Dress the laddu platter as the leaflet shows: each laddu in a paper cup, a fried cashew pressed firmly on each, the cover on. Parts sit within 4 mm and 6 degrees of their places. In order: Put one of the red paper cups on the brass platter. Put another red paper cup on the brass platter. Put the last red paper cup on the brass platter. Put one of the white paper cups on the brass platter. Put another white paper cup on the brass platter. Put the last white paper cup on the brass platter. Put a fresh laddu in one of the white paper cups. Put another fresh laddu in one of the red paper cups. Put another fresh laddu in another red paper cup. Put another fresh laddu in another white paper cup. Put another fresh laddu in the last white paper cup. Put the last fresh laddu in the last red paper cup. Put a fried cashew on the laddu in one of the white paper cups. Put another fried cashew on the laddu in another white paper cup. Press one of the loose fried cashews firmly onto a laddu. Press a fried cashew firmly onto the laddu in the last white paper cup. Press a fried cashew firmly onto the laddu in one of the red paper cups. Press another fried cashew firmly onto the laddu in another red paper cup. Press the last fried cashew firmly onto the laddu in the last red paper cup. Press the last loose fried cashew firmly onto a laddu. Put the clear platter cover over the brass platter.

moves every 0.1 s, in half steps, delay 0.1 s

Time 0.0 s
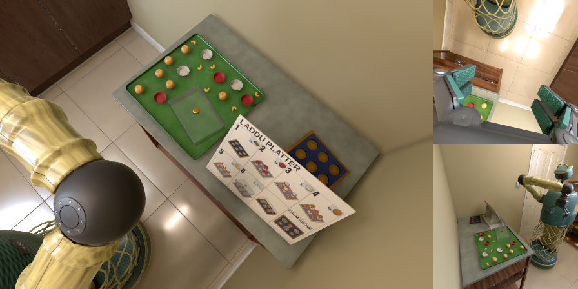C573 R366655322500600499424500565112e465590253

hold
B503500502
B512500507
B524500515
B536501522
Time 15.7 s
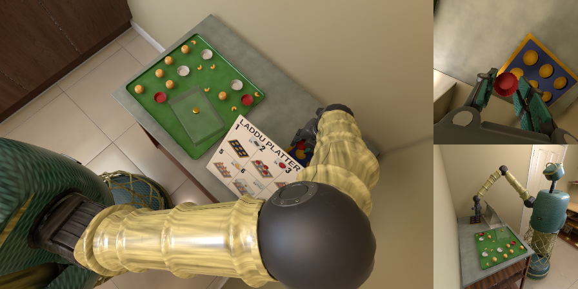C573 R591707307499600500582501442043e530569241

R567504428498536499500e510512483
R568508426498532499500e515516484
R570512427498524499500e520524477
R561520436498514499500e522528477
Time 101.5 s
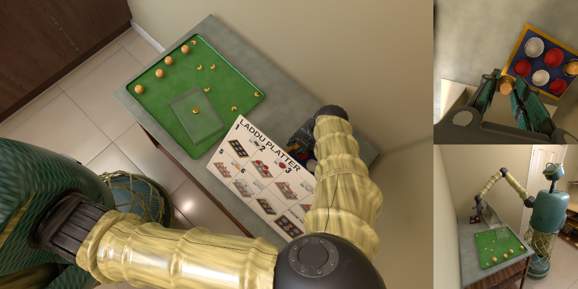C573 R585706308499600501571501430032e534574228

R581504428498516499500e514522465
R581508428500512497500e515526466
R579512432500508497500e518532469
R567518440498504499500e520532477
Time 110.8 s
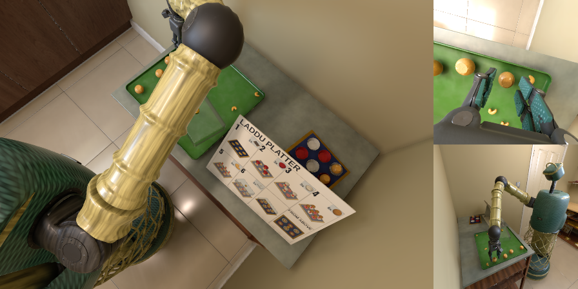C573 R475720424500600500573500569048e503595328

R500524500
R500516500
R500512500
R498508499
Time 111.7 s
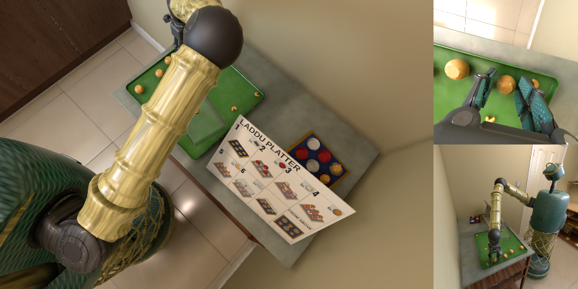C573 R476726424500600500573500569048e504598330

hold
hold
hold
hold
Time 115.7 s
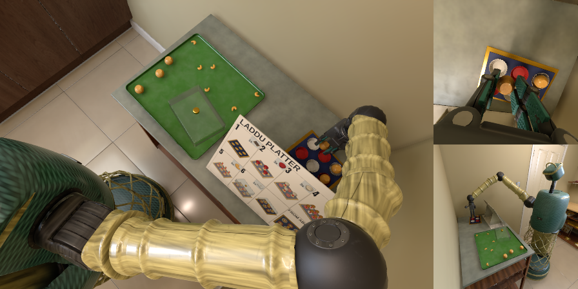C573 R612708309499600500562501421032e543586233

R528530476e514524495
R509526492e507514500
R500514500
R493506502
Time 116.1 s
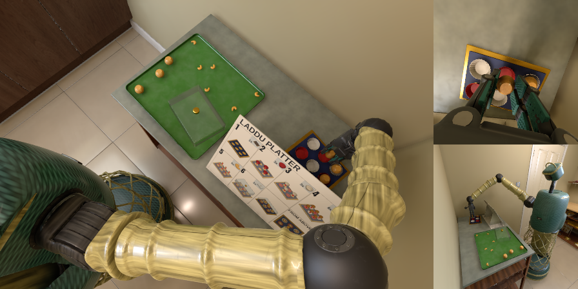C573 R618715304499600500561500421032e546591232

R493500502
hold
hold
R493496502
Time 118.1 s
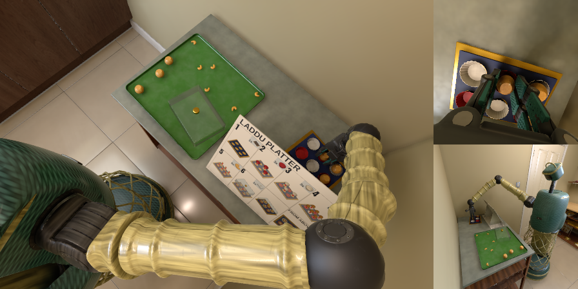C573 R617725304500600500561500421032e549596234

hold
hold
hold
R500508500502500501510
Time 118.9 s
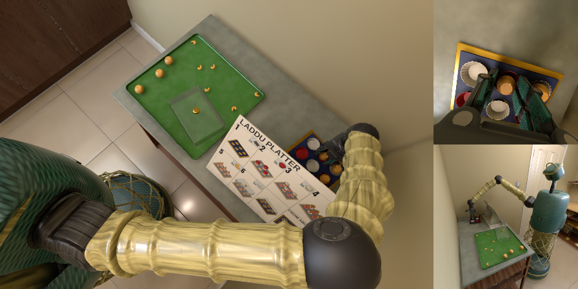C573 R617725305500600500561500421041e549597234

R498494499
R497478500500500500507e493486500
R492452504e484472495
R479430512e476458492
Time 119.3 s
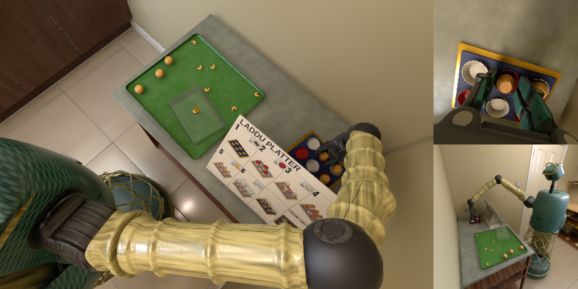C573 R617721305500600500561500421048e547594233

R449428524500498500500e471450498
R426438539e468448509
R408456549499494502500e471456516
R400468553499490502500
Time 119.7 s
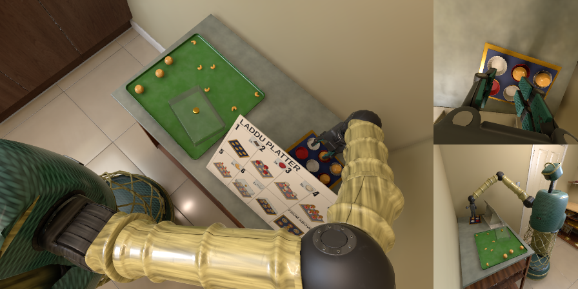C573 R606709310500600501562501421048e542584233

R396480555500486500500
R398488556500482500500
R403496552500482500500
R408502549499482502500e490486527
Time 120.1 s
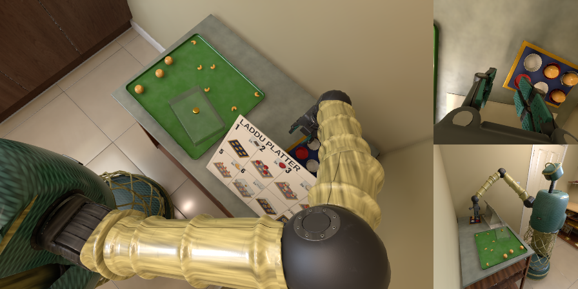C573 R584705322501600500571500429048e535575238

R412506547500482503500e486484532
R415508546500482503500e483484532
R408504549502482501500e482484534
R400496553502482501500e480482537
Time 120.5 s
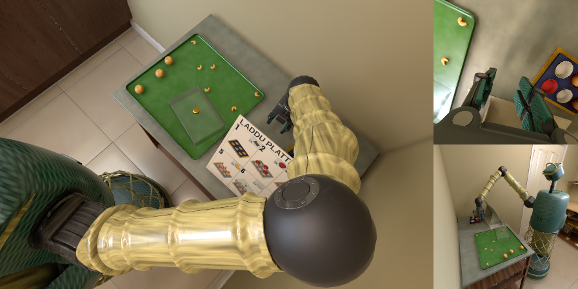C573 R562706334500600500580500441048e530570248

R399494552502482501500e479482542
R402498551500480500500e478486546
R407500550500480500500e477486548
R406502552500482503500e476488549
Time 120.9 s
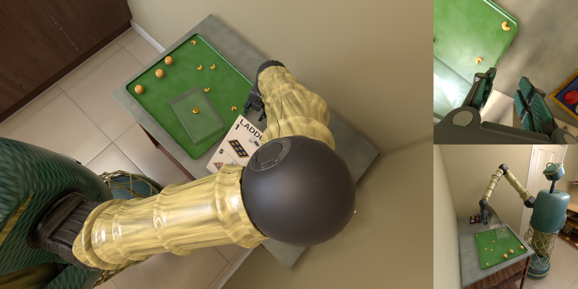C573 R541706345501600500588499453048e524565258

R402498551500482503500
R402496551502482501500
R402498551502482501500
R406500552502482501500e470492557
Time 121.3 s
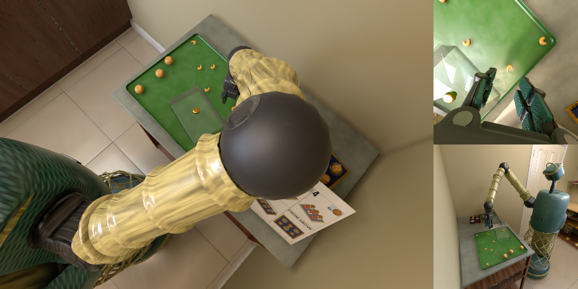C573 R523705354500600500593500463048e519563267

R406500552502482501500e466492559
R403498552500482500500e466496559
R403498550500482500500e466498555
R406500549500482503500e465500556
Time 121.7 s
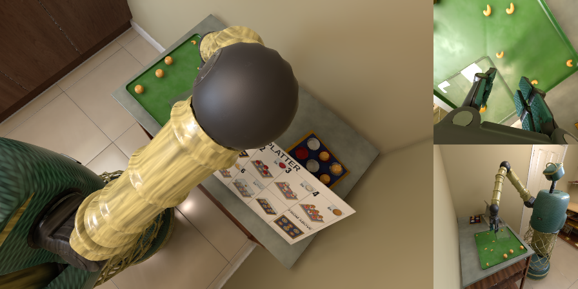C573 R502705365501600500597499476048e511561280

R404500551500482503500
R406500552502482501500
R404500551502482501500
R404502551502482501500e458508559
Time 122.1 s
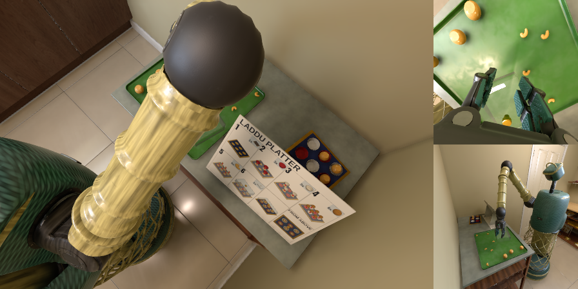C573 R482706376500600500599500490048e503561293

R406506552500484500500e452508561
R404510551500486500500e450512563
R407518550502490501500e450516563
R416526545e450520563
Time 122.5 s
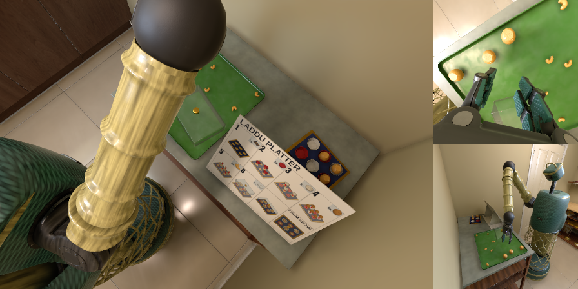C573 R461707387501600500600499501048e492563306

R440536533502498501500e462522554
R464540521e476522542
R487534508e490518527
R499524502e496512515
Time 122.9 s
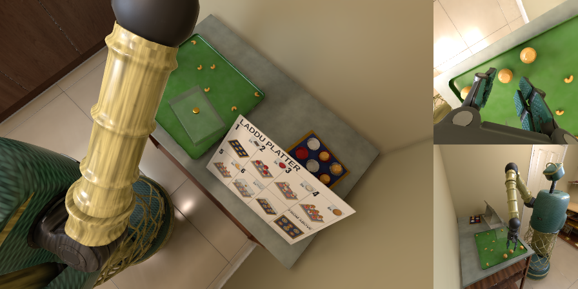C573 R450715393500600500600500503048e483568318

R502512501
R500506500
hold
hold
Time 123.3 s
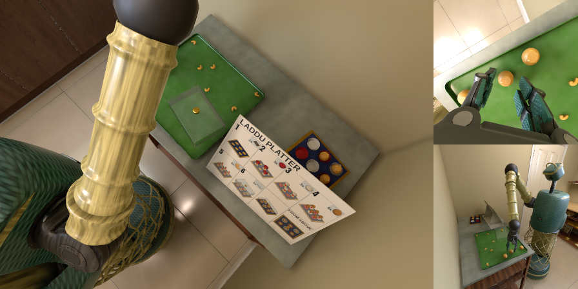C573 R450718393500600501600500503048e483569320

hold
hold
R500500500
R503500500
R504502498
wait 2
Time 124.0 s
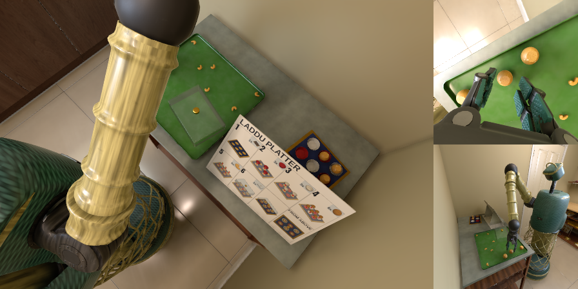C573 R450718393500600501600500503048e483569320

hold
R499506502
R498516503
R498526503
R499528502
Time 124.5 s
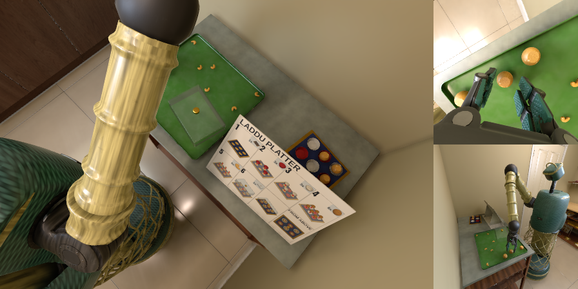C573 R450720393500600501600500503048e483570321

R500524500
R500516500
R500510500
R500506500
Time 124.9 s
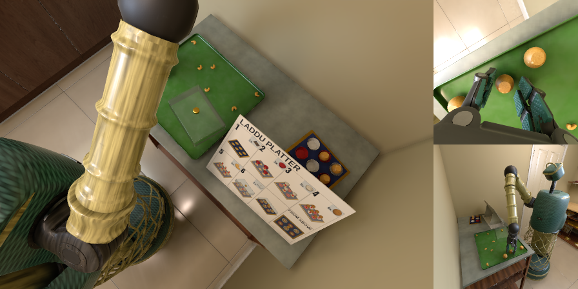C573 R450725393500600501600500503048e483573324

hold
hold
R498500499
hold
hold
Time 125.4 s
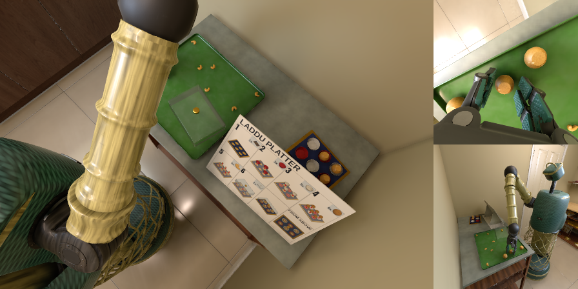C573 R450726393500600501600500503048e482574325

hold
R500500500500500500481
hold
hold
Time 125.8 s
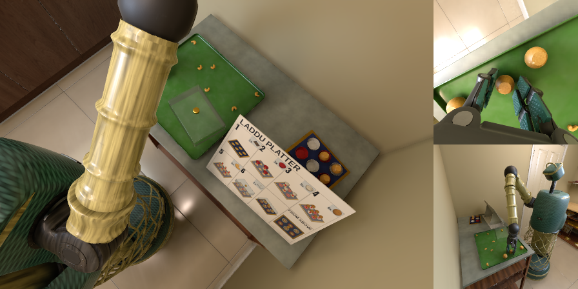C573 R450726393500600501600500503034e482574325

hold
R500492500
R500480500500500500495
R501456498e504478475
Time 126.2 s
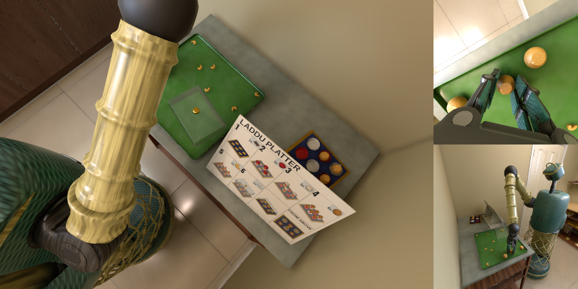C573 R450725393500600501600500503033e483573324

R502428497e508464459
R509406492e519456442
R521396486e527456430
R534398478e534458421
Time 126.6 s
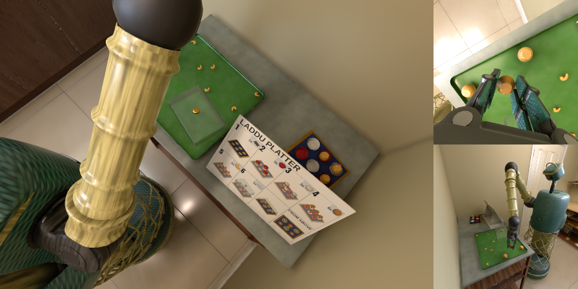C573 R452709392500600501600500503032e485566316

R547406468497502500500e538464416
R560420460497504500500e542468414
R573432452497508500500
R584450445498514499500
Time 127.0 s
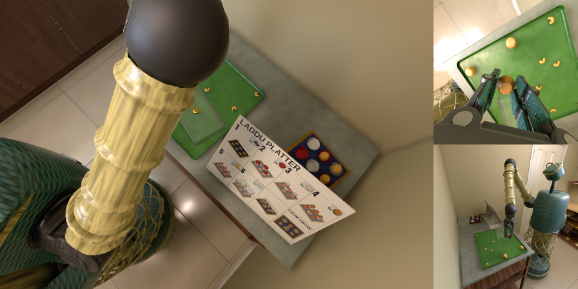C573 R463689385500600501600500501032e493558297

R592468441498516499500
R593482440500518500500e539490422
R596492439498520499500e532494427
R596498439498520499500e532498431
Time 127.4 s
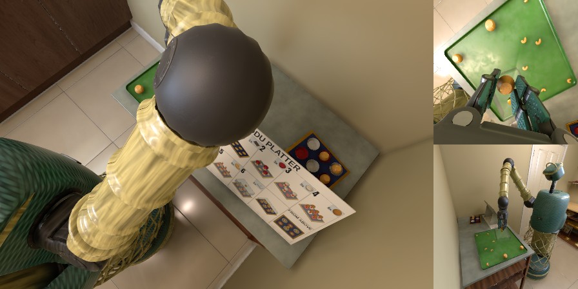C573 R482683373499600501599501488032e503554279

R596500439498520499500e530500433
R597502438498520499500e530502433
R594502438498520499500e528504433
R594502438498520499500e526506435
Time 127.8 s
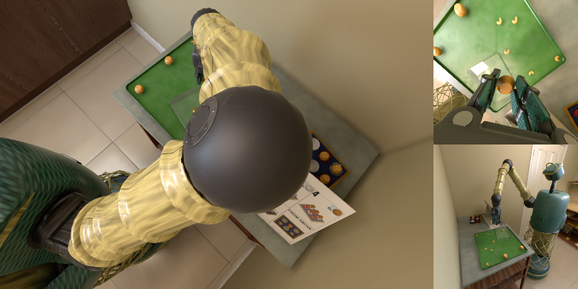C573 R503683360499600501597501474032e510555263

R596500439498520499500e524508435
R597500438498522499500e522508437
R597500438498522499500e521510438
R596500439498520499500e519510442
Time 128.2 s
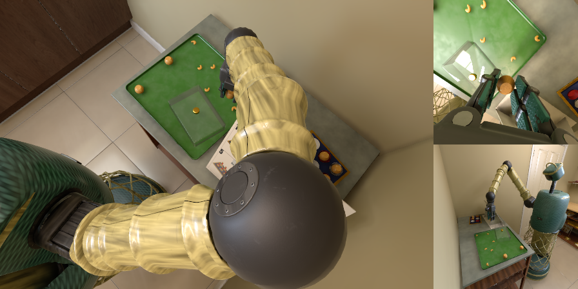C573 R523683347499600501591501459032e516557248

R596502439498520499500e516512445
R596502439500520497500
R597500438500520497500
R597500438498520499500
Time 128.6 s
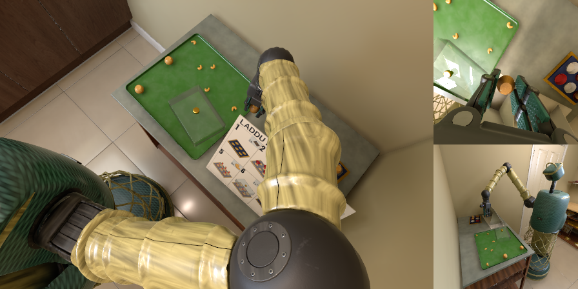C573 R544683334499600501585501447032e521560235

R596500439498520499500e512514461
R597500440498520499500e508512466
R597500438497520498500e505508474
R594502438497520498500e497498490
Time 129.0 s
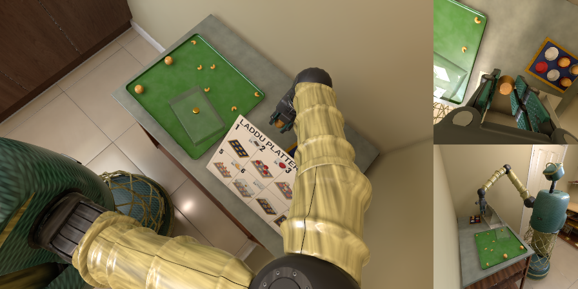C573 R564683321499600501576502435032e524564225

R596506439498520499500e496496499
R596512439500520497500e505508496
R593522440500518497500e520522490
R589538442498514499500e530532490
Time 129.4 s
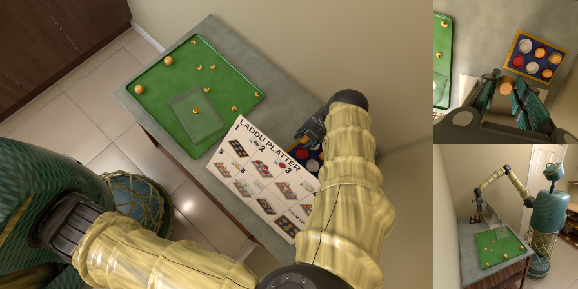C573 R587686306499600501565501424032e527567221

R581554448498510499500e538542493
R570572457e541548498
R552588467e542550504
R534590478e537546510
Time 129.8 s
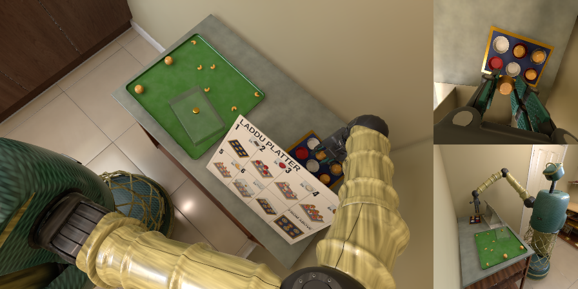C573 R601698297499600500561501421032e533574220

R516576489e529536512
R505556496e520524510
R497534500e512516507
R496516502e506510505
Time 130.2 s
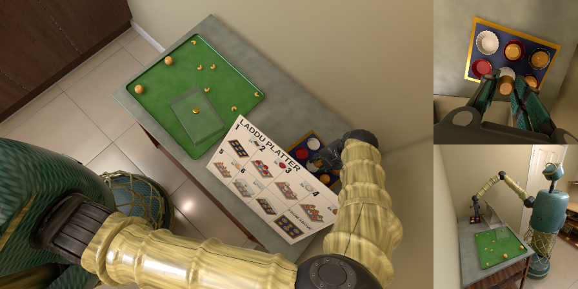C573 R605713295499600500561500421032e540583222

R494506501e504508501
R494502501e506506499
hold
hold
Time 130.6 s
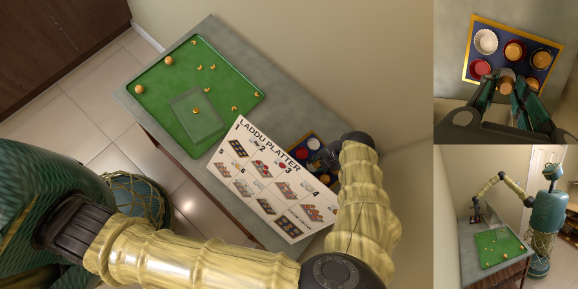C573 R605715295500600500561500421032e540583223

hold
hold
R500512500
R501524498
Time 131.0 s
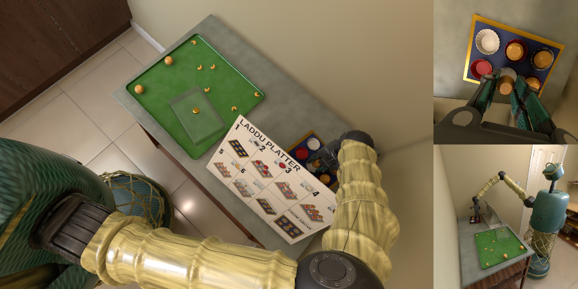C573 R604715295500600500561500421032e540583223

R504538498
R504542498
R501534498
R499518502
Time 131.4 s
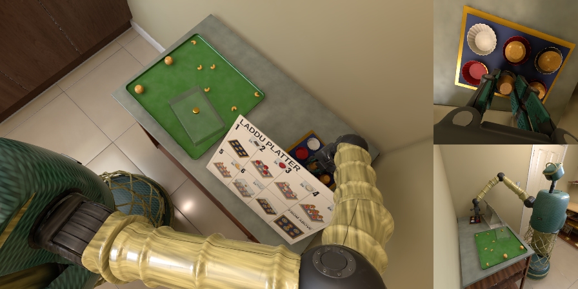C573 R605723295499600500561500421032e544588225

R496510502
R493508502
hold
hold
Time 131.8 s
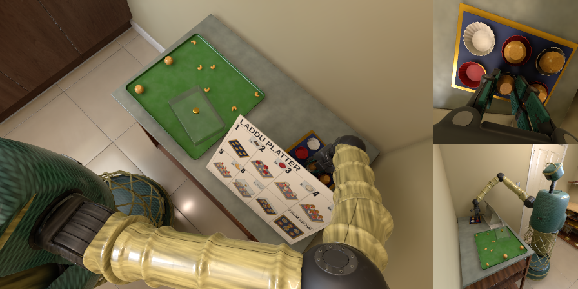C573 R605725295500600500561500421032e544588225

R497508500
hold
R500508500502500501510
R500506500500500500509
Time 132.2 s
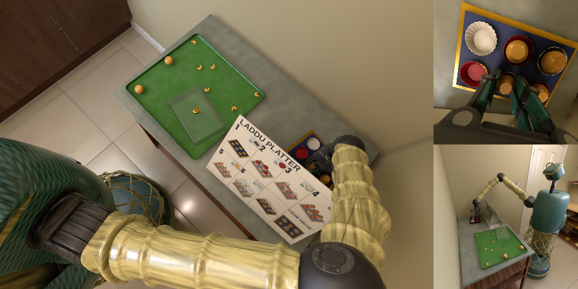C573 R604725295500600500561500421032e545589225

hold
hold
hold
R501492498
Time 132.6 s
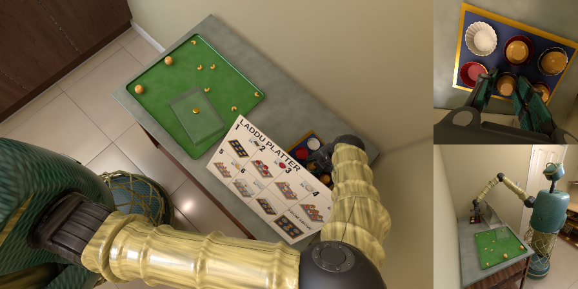C573 R604725295500600500561500421041e545589226

R500476500502500501507
R491450506e480470493
R476428515e468454499
R452428537498498499500e466450509
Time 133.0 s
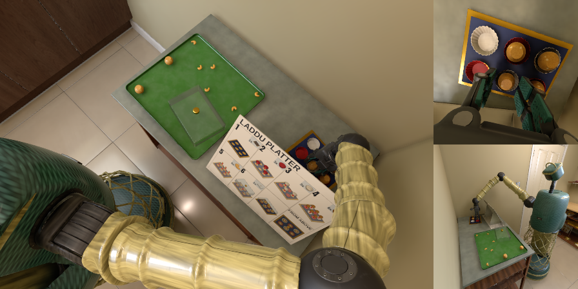C573 R604718296499600501561501421049e543586224

R426442555498494499500e470456517
R412458567498486499500e476466525
R407470570500478500500e485478526
R406484572500472500500
